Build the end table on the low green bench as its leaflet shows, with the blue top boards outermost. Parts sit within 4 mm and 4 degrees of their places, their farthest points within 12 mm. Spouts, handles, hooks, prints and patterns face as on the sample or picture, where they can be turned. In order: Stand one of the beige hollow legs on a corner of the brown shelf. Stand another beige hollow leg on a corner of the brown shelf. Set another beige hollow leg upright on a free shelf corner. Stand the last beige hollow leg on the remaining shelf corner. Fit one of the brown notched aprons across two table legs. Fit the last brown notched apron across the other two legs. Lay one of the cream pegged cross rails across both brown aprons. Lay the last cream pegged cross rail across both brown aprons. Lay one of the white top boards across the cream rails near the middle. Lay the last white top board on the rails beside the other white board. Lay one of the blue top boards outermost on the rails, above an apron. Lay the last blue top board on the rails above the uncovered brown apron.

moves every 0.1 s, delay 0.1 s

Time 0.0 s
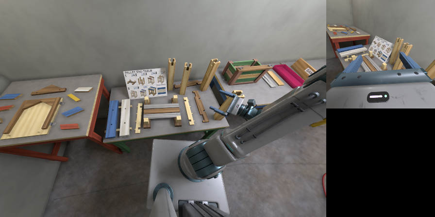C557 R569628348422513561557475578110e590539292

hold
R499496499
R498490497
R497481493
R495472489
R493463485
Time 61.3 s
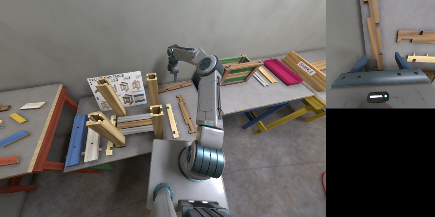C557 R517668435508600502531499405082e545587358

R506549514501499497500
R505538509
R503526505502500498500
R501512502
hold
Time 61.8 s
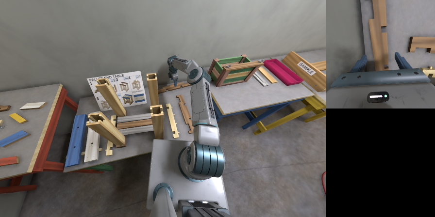C557 R519688441512599504532500405082e540600361

hold
hold
hold
R501507500
R502516501500499500500
R502526501
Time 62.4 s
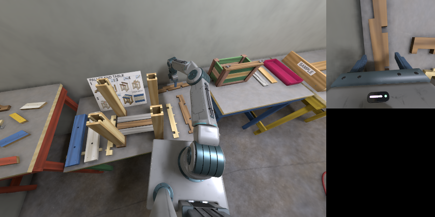C557 R520691441512599504533500405082e540602361

R502529501
R502527500500500501500
R502520501
R501510500
hold
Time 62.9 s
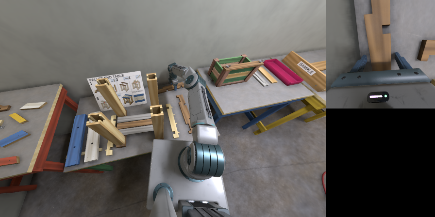C557 R520702441511599504533500406082e539610361

hold
R500500500500500500460
R500500500500500500460e501505499
R500500500500500500460
R500500500500500500490e501504499
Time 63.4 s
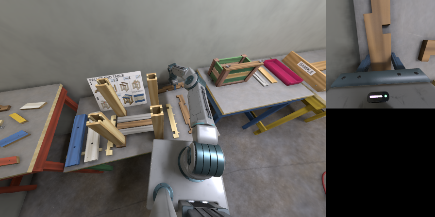C557 R520702441511599504533500406059e539611361

R500499500500500500490
R500494500500500500490
R500487500
R500477500
R500472500
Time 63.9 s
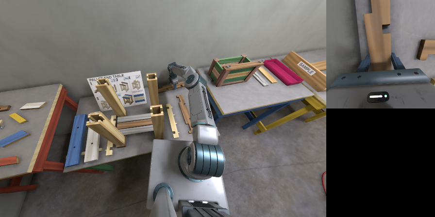C557 R520699441511599504533500406059e539609361

R500474500
R500481500
R500490499
hold
hold
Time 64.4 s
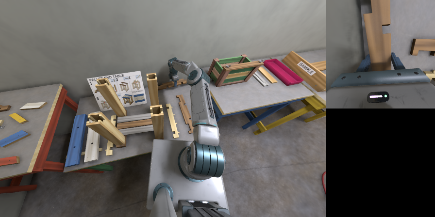C557 R520690441511599504533500406059e541602361

hold
R500491500500499498500e501498500
R500480499500496497500
R500467496501492494500
R501458491502489491500
R499453489503487488500
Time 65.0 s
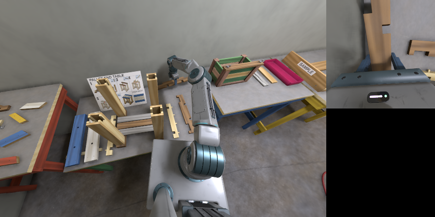C557 R520683441516599505538499408059e542597360

R498453487503485487500
R497456486503485487500
R496456485503485487500
R495456485502485487500e495462484
R494456485502485487500e495464482
